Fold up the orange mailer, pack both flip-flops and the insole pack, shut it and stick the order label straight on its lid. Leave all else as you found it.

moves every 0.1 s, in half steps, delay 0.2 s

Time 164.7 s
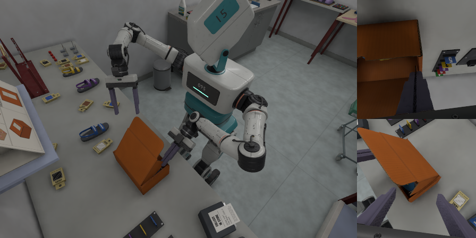C549 R454658389512589455401512496087e446612493 L495695345442559444571503430002e572630323

R539494421497442512503
R534508431495450510500e518500411
R525524444495462508500
R517542461498474506500
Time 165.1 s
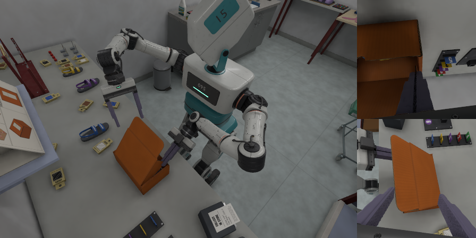C549 R461653372525590465414504450094e447610469 L495695345442559444571503430002e571630323

R512556475498486504500
R506574480498496502500
R503584488 L498498506502504500504
R502586494
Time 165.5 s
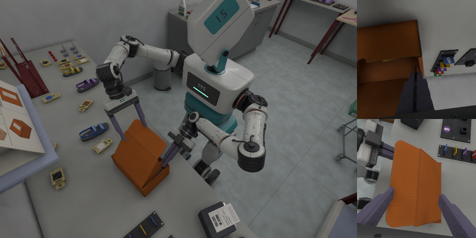C549 R466661363529591470427501432094e449613457 L496696344443559442572503431003e571630323

R501584494496502502478
R495572490498502500500
R485552485502502500483
R483544487506504497500
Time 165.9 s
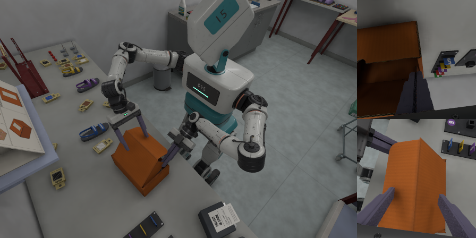C549 R467678361530591470428501431094e446621457 L496696344443559443572503431003e572630323

R487538491511504489506
R494528499520504480500 L495488508504504502504
R511504509524504472500
R513496513520502480500
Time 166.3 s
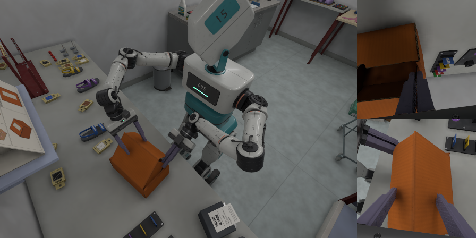C549 R465683360537590476428512431095e448626450 L496697344443558442572502431004e571631323

R507500509 L496496502500502502504
R504504504502500498500
hold
R502506502 L498498500
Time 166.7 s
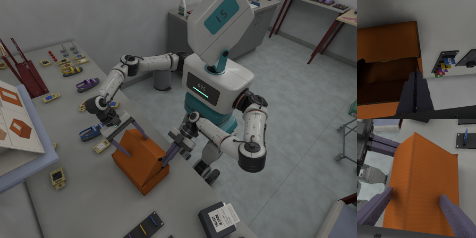C549 R467682361550586487431531435101e451629443 L496696345443560444572503430003e572630323

hold
hold
L498498502498502502520
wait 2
L498498500
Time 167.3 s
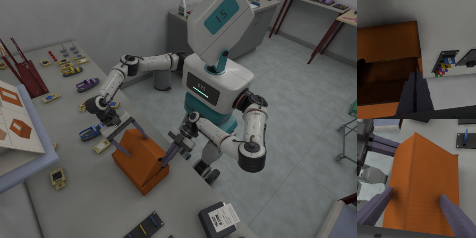C549 R467682361550586487431531435101e451629443 L496696345442559444572503430005e572630323

L506500502506500497500
L527498514521500484500
L545494516534500477493
L545494492540502483500
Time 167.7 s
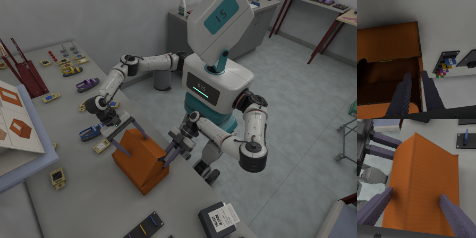C549 R467682361550585487431531435101e451629443 L497695346444563446571504430023e573630322

R500506502 L531498464541504489488
L506504454542506483500
L482508456542508475497e532496499
L465510461543510471500
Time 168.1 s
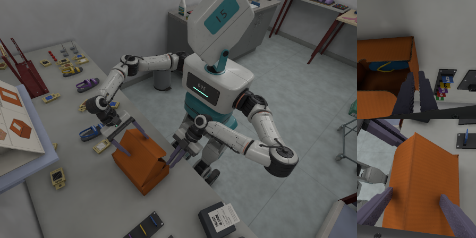C549 R467682361550586487431531435101e451629443 L505694342452582469571515431010e593628318

L459512464541512469495
L459514466539512471500
L460514473532510475500
L467516481523506484500
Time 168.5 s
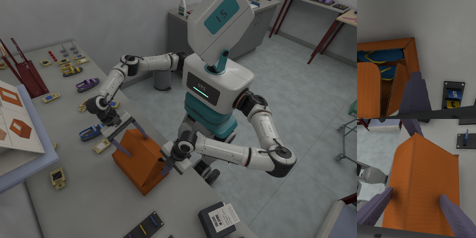C549 R468682361550585487431531435101e451629443 L497696333471596501569522431000e592628318

L473520486513502491500
L477522490
L480522494500500500500
L488524497
